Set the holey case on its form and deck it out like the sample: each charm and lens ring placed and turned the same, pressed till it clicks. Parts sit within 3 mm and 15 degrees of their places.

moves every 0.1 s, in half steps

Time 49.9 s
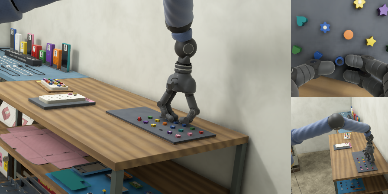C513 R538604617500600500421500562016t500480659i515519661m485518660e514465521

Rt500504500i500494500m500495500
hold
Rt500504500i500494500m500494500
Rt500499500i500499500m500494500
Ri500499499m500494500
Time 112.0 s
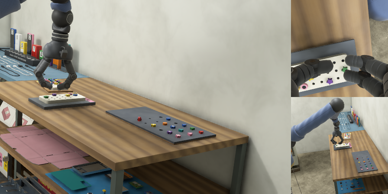C513 R423589643493600498408492461019t500477663i515519660m485518660e488449567

R608492464
R610496465501500496500
R610498465
R610498463500500494500e545522430
R612498463500500494500e531506434
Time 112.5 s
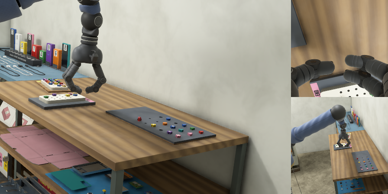C513 R455589632494600499408494461016t500480659i515519660m485518660e504457546

R610496463500500494500e525498434
R610496463502500494500e523502434
R612496463502500494500e518498438
R612496463502500494500e510490445
R610498465
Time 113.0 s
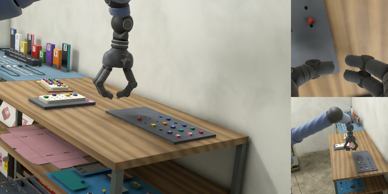C513 R481588624497600500408497460016t500480659i515519660m485518660e509455527

R599502466500500494500
R587506471
R569510476
R549514483
R524518490
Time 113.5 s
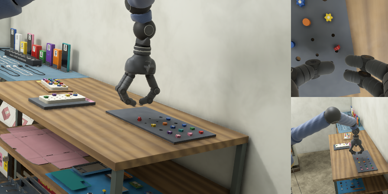C513 R502592617499600499408498460016t500480659i515519660m485518660e509453519

R507516496
R501512498
R499506498
R499502498
hold
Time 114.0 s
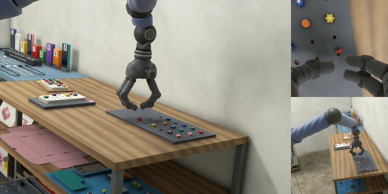C513 R503595617499600499408499460016t500480659i515519660m485518660e510455520

hold
R499488498501506498500
R499478496501512498500
R500472492500522500500
R501474490502532501500
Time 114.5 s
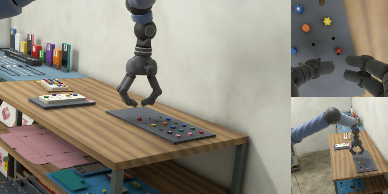C513 R503591616500600500404500471016t500480659i515519660m485518660e510454518

R502486486502540501500
R503500482500540500500
R502510484498540499500
R501516490500540500500
R498520493500540500500
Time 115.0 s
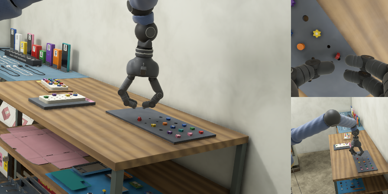C513 R504593613500600500400500508016t500480659i515519660m485518660e512457514

R499520496500540500500
R499520498500540500500
R499522498500538500500
R499522496500536500500
R499520496500528500500
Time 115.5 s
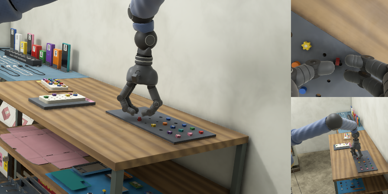C513 R504599613500600500408500538016t500480659i515519660m485518660e514463515

R497514497500516500500
R497508497500506500500
hold
hold
R496496499
R494496500
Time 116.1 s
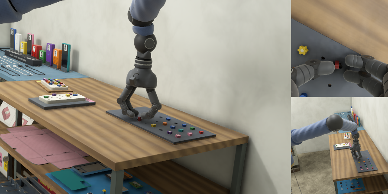C513 R504602613500600500411500545016t500480659i515519660m485518660e515465515

R491494502
R489490503
R486490504
R486492504
R489496503
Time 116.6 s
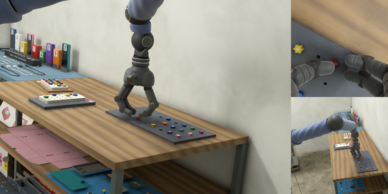C513 R501601614500600500411500545016t500480659i515519660m485518660e515466516

R491496502
R494496500
hold
hold
hold
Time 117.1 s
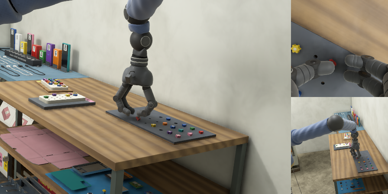C513 R500601615500600500411500545016t500480659i515519660m485518660e516466517

R499490498
R499480498
R501464498e492482498
R502454501
R507454504
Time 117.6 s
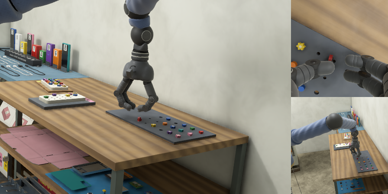C513 R500595615500600500411500545016t500480659i515519660m485518660e514462515

R512464510
R516486511
R518506511
R510516507
R503516503
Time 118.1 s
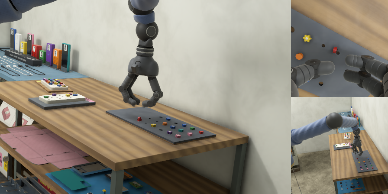C513 R504593618499600500411500545016t500480659i515519660m485518660e514463517

R499510498
R499506498
hold
hold
hold
